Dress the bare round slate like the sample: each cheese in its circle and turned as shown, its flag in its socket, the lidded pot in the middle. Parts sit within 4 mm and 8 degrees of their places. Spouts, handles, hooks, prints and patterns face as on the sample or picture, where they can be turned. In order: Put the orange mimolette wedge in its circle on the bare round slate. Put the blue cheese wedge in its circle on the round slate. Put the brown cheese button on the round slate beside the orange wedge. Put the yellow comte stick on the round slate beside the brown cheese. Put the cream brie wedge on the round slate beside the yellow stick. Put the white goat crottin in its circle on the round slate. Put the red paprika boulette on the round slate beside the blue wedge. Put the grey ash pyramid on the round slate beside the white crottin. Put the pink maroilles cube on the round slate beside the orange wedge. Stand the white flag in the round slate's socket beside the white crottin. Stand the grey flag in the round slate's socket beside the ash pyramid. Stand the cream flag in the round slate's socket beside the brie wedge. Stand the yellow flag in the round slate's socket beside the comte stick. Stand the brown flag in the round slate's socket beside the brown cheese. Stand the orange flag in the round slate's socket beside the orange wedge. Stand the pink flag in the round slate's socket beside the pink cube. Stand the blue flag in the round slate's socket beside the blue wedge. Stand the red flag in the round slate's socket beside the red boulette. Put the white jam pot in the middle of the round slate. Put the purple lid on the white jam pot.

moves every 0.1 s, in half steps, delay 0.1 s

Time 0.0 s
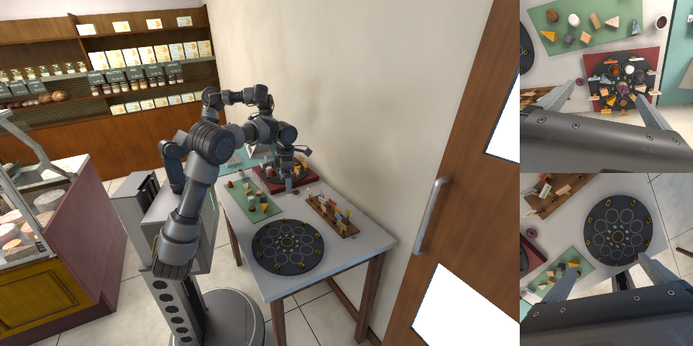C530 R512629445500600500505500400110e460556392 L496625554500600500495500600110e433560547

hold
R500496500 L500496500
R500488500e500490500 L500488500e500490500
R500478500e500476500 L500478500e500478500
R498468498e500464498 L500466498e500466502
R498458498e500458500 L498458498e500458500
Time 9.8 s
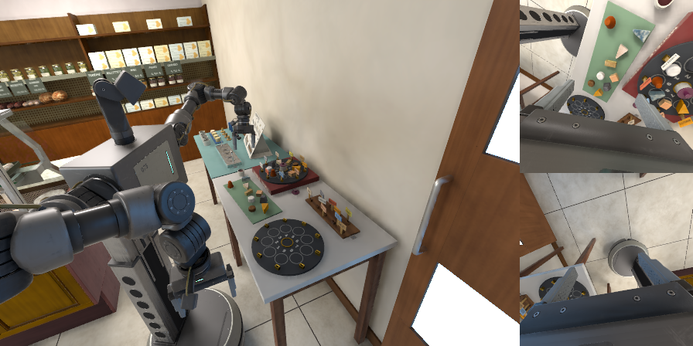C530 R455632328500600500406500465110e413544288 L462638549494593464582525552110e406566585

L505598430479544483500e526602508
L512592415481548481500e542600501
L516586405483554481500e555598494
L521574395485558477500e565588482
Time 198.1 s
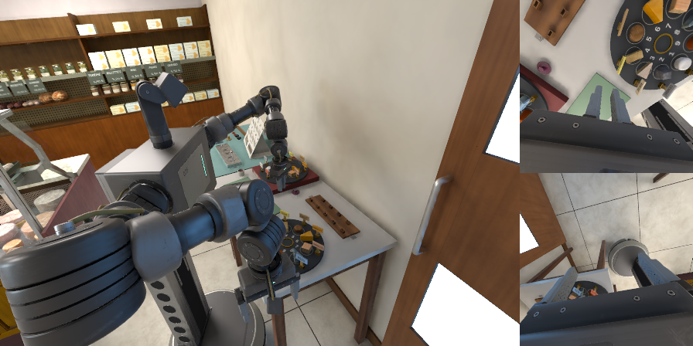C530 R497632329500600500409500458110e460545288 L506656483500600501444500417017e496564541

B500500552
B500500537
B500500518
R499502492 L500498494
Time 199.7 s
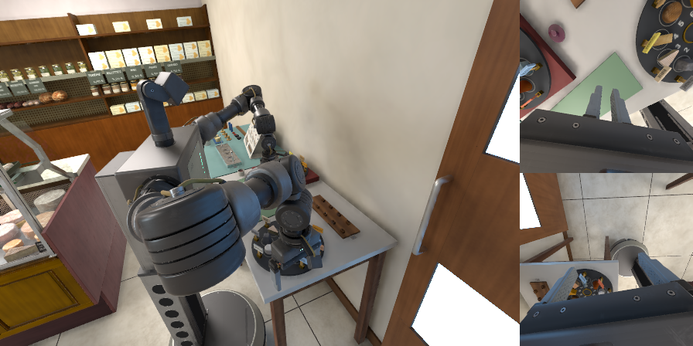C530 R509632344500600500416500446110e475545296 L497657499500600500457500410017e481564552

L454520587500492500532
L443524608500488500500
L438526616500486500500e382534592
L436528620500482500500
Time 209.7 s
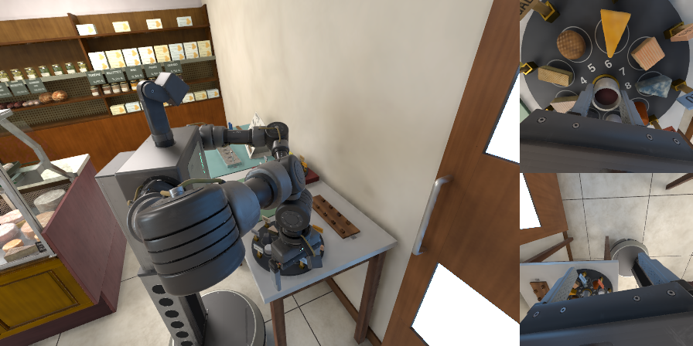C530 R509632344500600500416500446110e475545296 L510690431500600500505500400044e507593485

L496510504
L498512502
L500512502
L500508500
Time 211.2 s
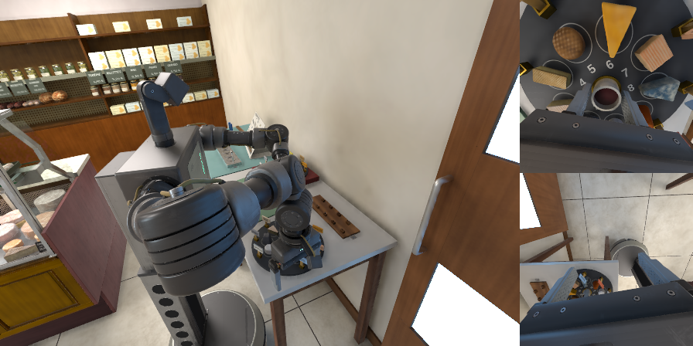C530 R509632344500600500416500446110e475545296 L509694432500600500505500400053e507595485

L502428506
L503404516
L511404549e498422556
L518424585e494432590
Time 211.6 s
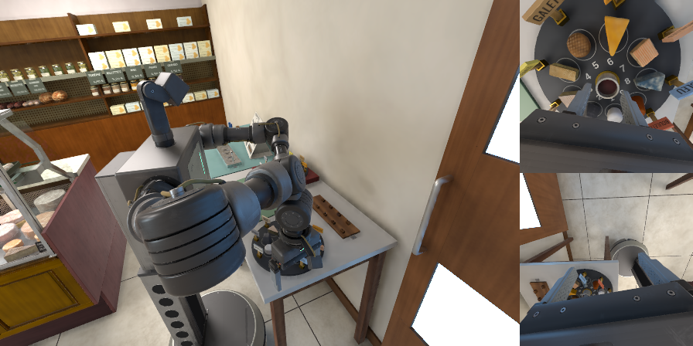C530 R509632344500600500416500446110e475545296 L510681433500600500505500400053e507586488

L524458616e488460613
L527486630e482480619
L529500638
L529500636
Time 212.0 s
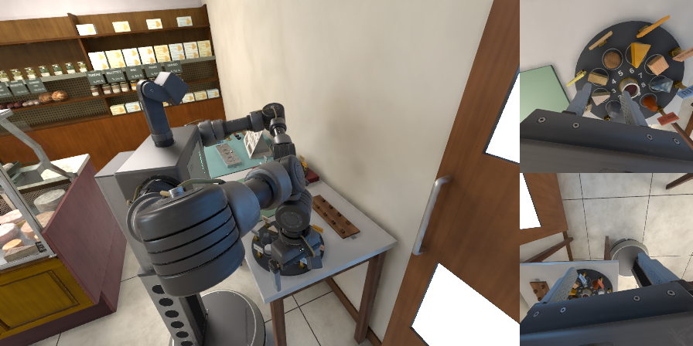C530 R509632344500600500416500446110e475545296 L514671453500600500505500400053e505577508

L529500636
L527500634
L529500636
L529500638e450492589
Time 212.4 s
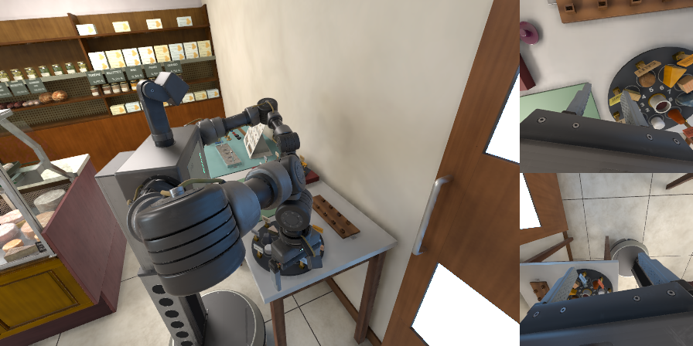C530 R509632344500600500416500446110e475545296 L521671484500600500505500400053e495576536

L529500636e451490577
L529502634
L529508634
L528520626500498500500
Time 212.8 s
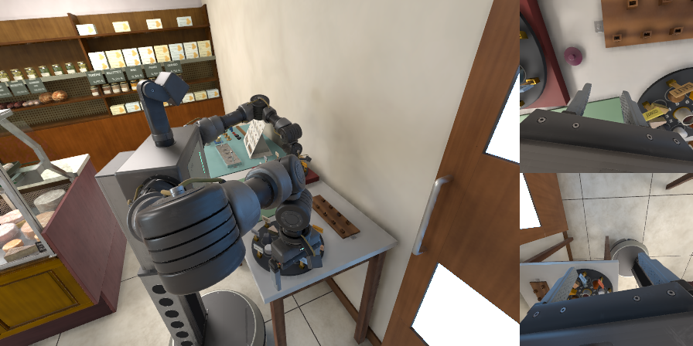C530 R509632344500600500416500446110e475545296 L526671507500600500505500400053e488575547

L520554596
L512584559
L506582526
L504558506
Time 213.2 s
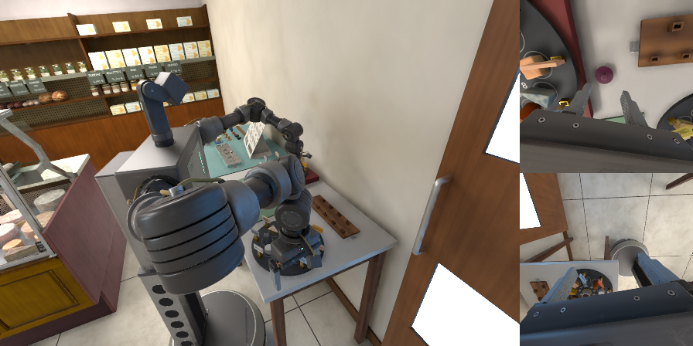C530 R509632344500600500416500446110e475545296 L530681527500600499506499400053e484582554

L500532498
L498520498
L498512500
L498508500
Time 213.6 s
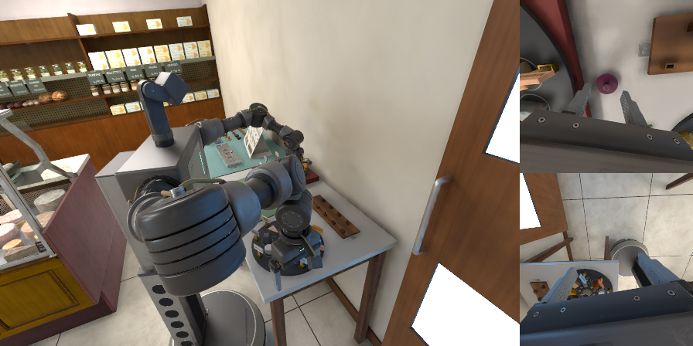C530 R509632344500600500416500446110e475545296 L530689528500600500505500400053e485587553

hold
hold
hold
hold
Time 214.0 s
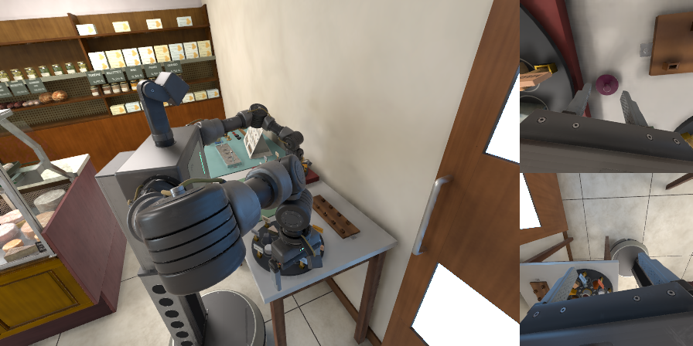C530 R509632344500600500416500446110e475545296 L530691528500600500506500400053e485588553

hold
L500500500500500500476
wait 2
L500500500
hold
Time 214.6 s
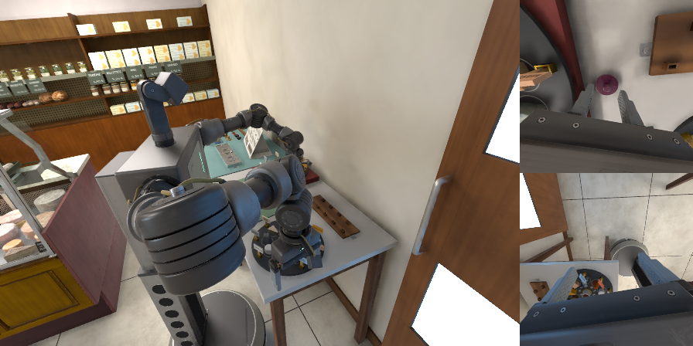C530 R509632344500600500416500446110e475545296 L530691528500600500506500400037e485588553

hold
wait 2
L500504500
L500510498500502500500
L500520498
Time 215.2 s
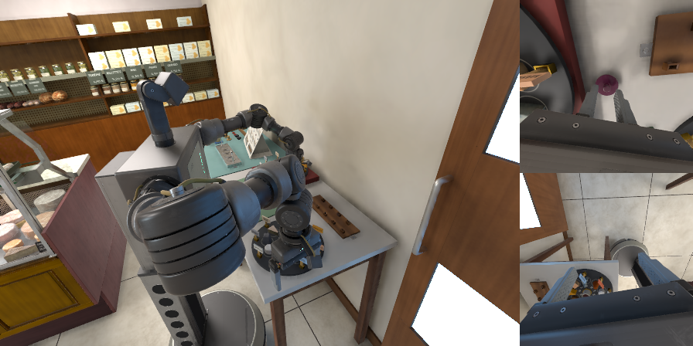C530 R509632344500600500416500446110e475545296 L530691528500600500505500400029e485589553

L502526498e511510491
L500524500
L500516500
hold
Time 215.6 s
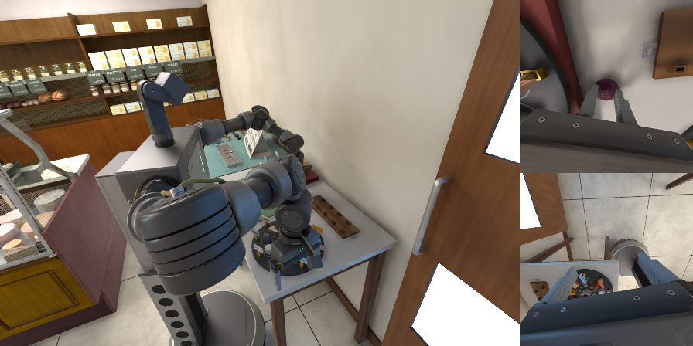C530 R509632344500600500416500446110e475545296 L531696528500600500505500400029e486590551

hold
hold
L500500500500500500471
hold
hold
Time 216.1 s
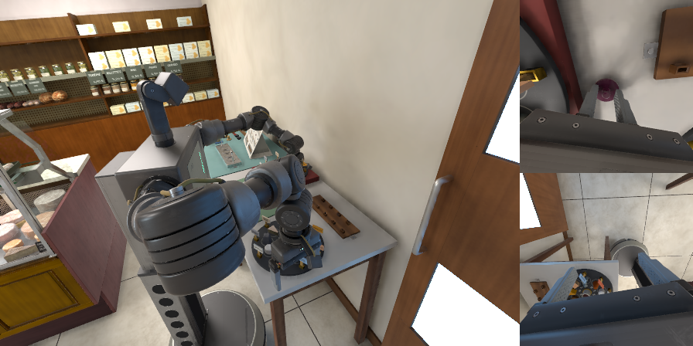C530 R509632344500600500416500446110e475545296 L531696528500600500505500400028e486591551

hold
hold
hold
L500482500
L500460498
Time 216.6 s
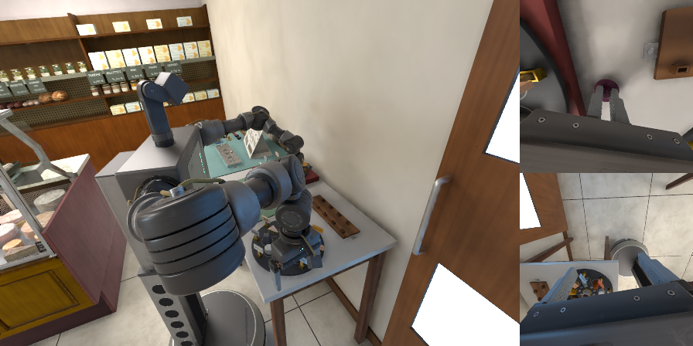C530 R509632344500600500416500446110e475545296 L530696528500600500505500400014e486591551

L499424490
L494398476
L486398439
L476418402
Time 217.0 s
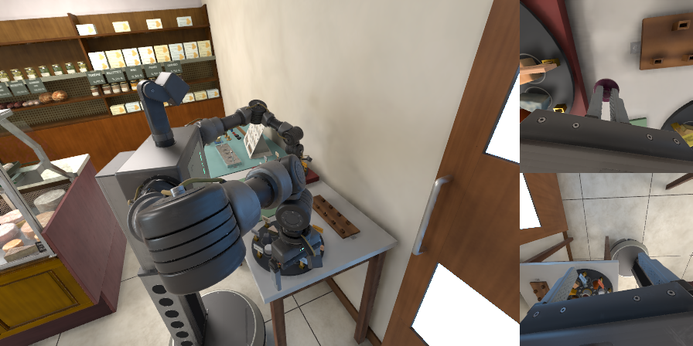C530 R509632344500600500416500446110e475545296 L530680525500600500505500400014e484583553

L472450374e533466452
L471476364e544482437
L469496358e551496423
L469500358e552502415
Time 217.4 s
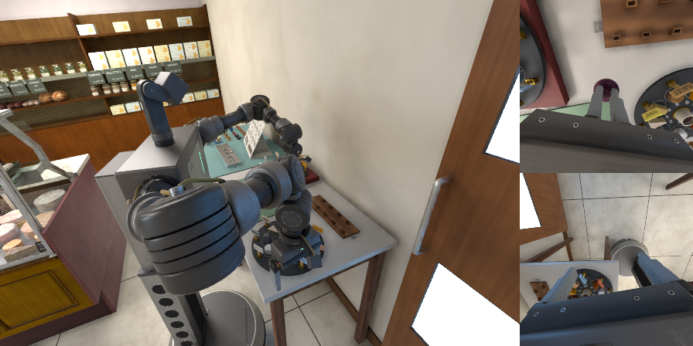C530 R509632344500600500416500446110e475545296 L524672500500600500505500400014e490575545

L467500358
L467498360
L467500358
L469500358
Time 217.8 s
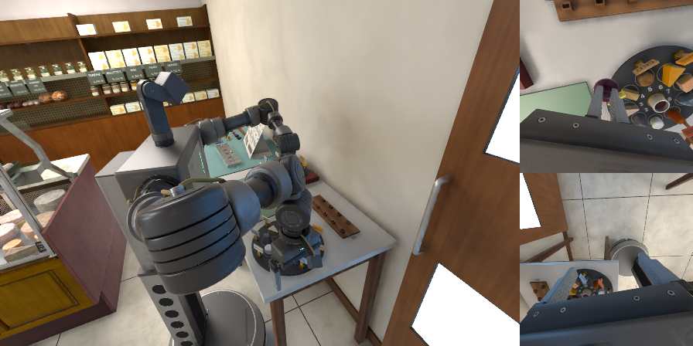C530 R509632344500600500416500446110e475545296 L518671472500600500505500400014e500576527

L469502358e531504372
L469504362
L471518370
L473532388
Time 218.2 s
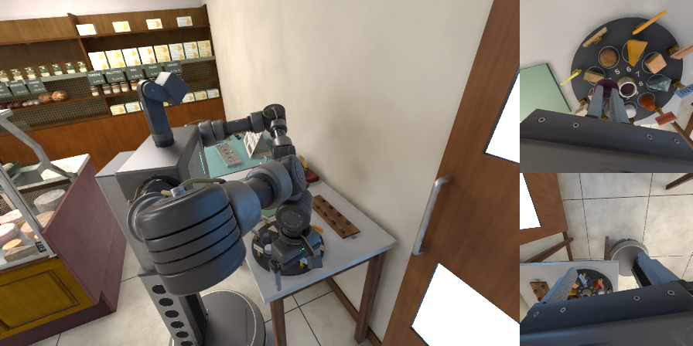C530 R509632344500600500416500446110e475545296 L512672444500600500505500400014e506578502

L483542429
L494542470
L500534498
L500522504
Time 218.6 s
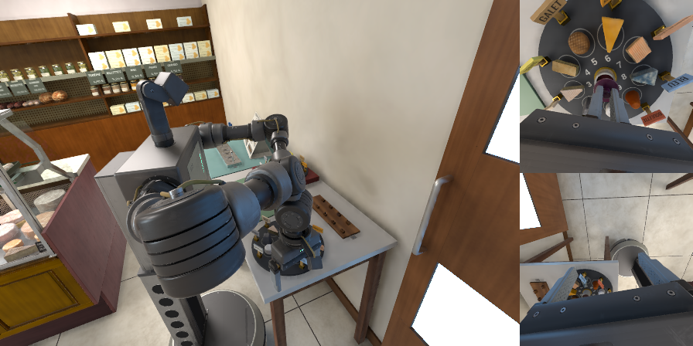C530 R509632343500600500416500446110e475545296 L509680431500600500505500400014e507585486

L500512502
L500506500
hold
hold
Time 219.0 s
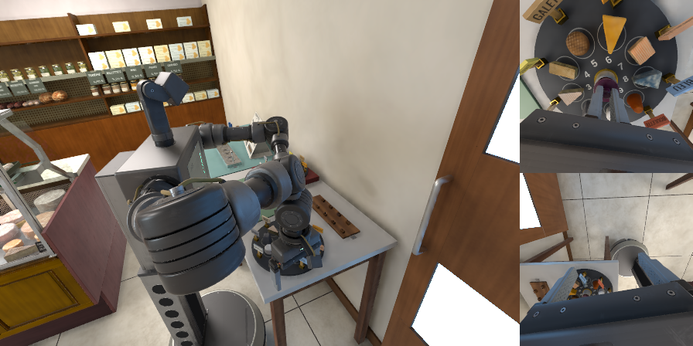C530 R509632344500600500416500446110e475545296 L509683431500600500505500400014e507587486

hold
hold
hold
hold
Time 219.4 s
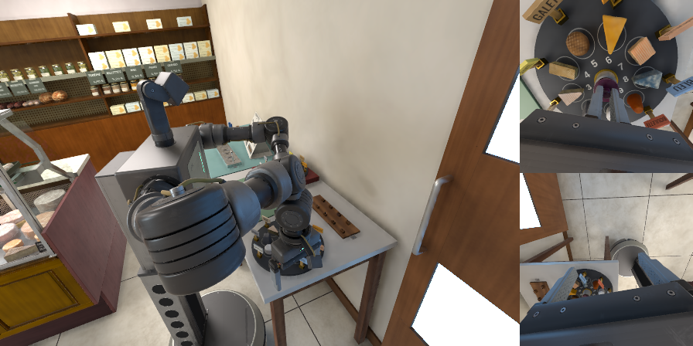C530 R509632344500600500416500446110e475545296 L509683432500600500505500400014e507587486

L500504500
L500510502
L500512502
L500512502
L500512502
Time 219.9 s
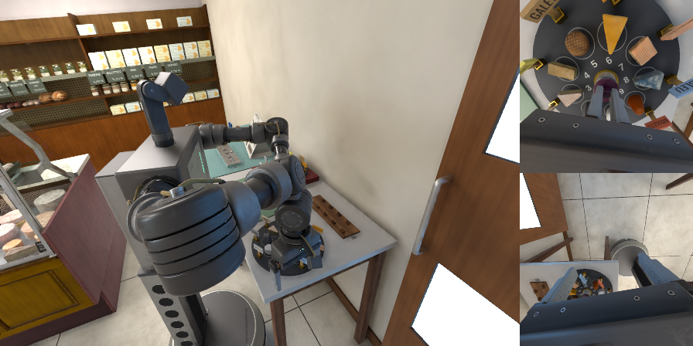C530 R509632344500600500416500446110e475545296 L509684432500600500505500400014e507588486

L500512500
L500508500
hold
hold
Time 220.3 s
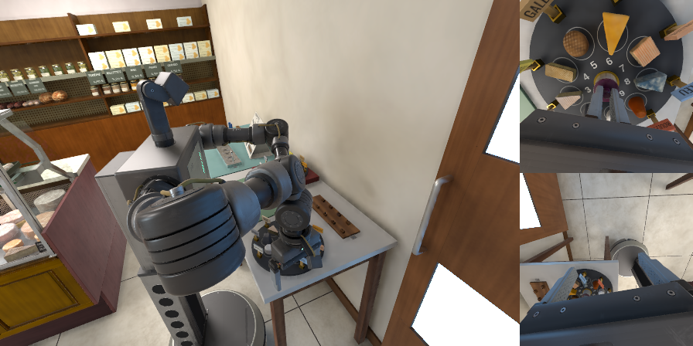C530 R509632344500600500416500446110e475545296 L509686432500600500505500400014e507590486

L500500500
hold
hold
hold
L500500500500500500510
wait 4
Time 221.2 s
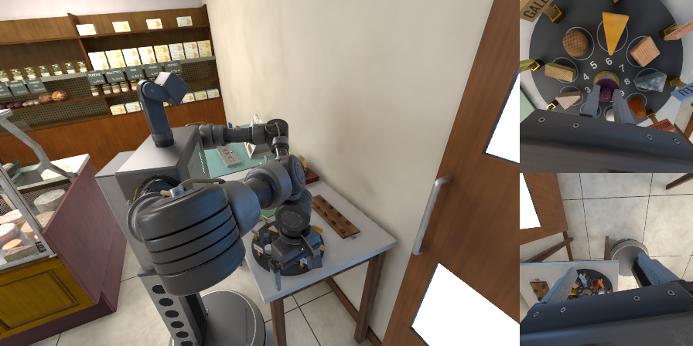C530 R509632344500600500416500446110e475545296 L509686432500600500505500400024e507590486

hold
L500486502
L498468506
L491440521
L481420543e495424542
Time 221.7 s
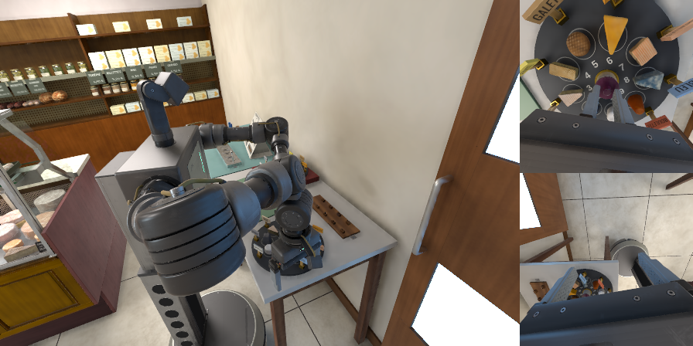C530 R509632344500600500416500446110e475545296 L509682432500600500505500400024e507588487

L467420576e490410567
L455434603e484424593
L448448619
L448454625
